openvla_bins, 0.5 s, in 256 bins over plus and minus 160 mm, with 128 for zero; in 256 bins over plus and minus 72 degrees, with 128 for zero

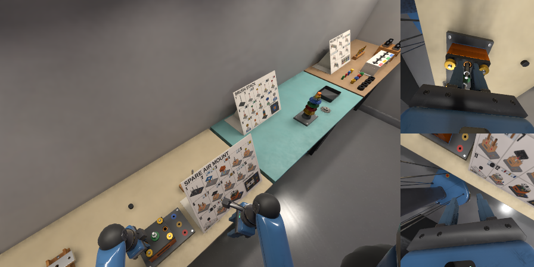R 121 349 698, -31 62 72, 20 -69 69, 44. L -219 431 729, 16 56 81, -63 -57 52, 22. Base. Camera 1765, 0 -67 -74

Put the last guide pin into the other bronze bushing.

128 128 128 128 128 128 119 128 105 106 128 128 128 59 128 128 128
